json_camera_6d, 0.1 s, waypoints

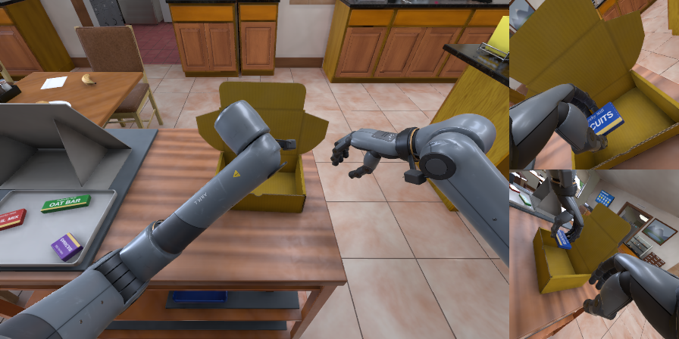R 221 -7 558, -17 55 82, -62 -71 34, 29, tips 16 24 124, 26 70 124, 6 70 125, -15 70 121. L -6 -9 603, 0 71 71, -1 71 -71, 44, tips 16 -14 124, 26 -74 125, 6 -74 125, -15 -73 121. Base. Head 0 45. Camera 1399, 0 -71 -71
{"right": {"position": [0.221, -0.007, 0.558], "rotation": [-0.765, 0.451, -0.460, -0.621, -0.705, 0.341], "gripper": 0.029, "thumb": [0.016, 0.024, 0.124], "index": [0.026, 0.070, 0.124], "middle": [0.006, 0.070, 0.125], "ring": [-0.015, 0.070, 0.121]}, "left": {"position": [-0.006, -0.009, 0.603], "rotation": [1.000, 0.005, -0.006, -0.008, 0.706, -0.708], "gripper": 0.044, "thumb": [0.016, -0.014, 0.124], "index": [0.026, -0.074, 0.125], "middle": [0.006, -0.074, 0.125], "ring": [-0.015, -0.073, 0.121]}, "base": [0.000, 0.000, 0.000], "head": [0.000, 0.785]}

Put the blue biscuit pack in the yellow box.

{"right": {"position": [0.221, -0.007, 0.560], "rotation": [-0.760, 0.454, -0.465, -0.626, -0.702, 0.339], "gripper": 0.030, "thumb": [0.016, 0.024, 0.124], "index": [0.026, 0.070, 0.124], "middle": [0.006, 0.071, 0.125], "ring": [-0.014, 0.070, 0.121]}, "left": {"position": [0.044, -0.023, 0.618], "rotation": [1.000, 0.006, -0.019, -0.017, 0.709, -0.705], "gripper": 0.030, "thumb": [0.017, -0.022, 0.123], "index": [0.026, -0.070, 0.124], "middle": [0.006, -0.073, 0.124], "ring": [-0.015, -0.072, 0.121]}, "base": [0.001, 0.000, -0.001], "head": [-0.001, 0.785]}
